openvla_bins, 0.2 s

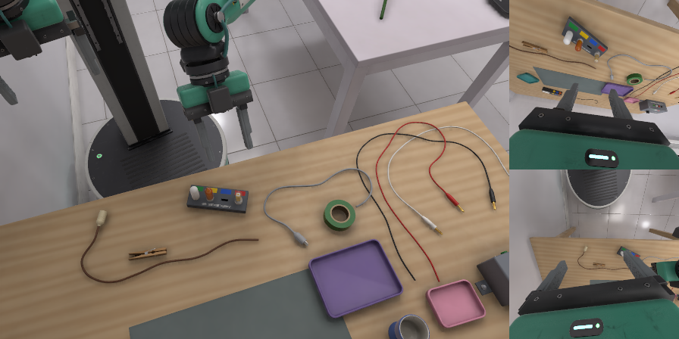R -295 -132 514, -1 50 87, 87 -42 25, 110. L -45 -38 618, 21 87 45, 93 -32 20, 60. Camera 684, 1 -50 -87

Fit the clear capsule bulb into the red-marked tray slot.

128 128 128 128 128 128 255 128 127 127 128 128 128 139
